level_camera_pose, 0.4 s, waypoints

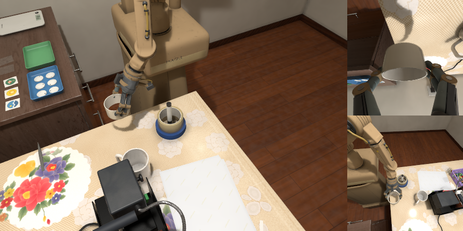R -206 612 557, -51 84 -20, 35 -1 -94, 74, tips 0 -46 122, 10 43 123, -10 43 123. Camera 738, -2 77 63, 100 2 0
R449653389449584480535499406074t500500500i500500500m500500500

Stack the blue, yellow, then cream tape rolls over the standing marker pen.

R468640388449584480537500407059t500518500i500487500m500486500
